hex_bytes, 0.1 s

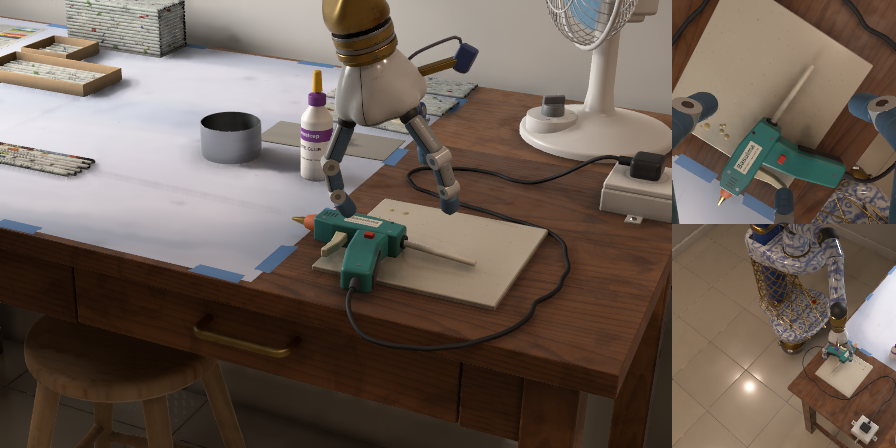R 79 437 1054, 29 95 9, -36 19 -91, 111, tips 0 -64 147, 55 32 147, -55 31 147. Camera 1282, 1 42 91, 100 -2 0

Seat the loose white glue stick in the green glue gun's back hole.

7BD7E07EF7BA85B7A455D8008298017EA7ED8008257E0801
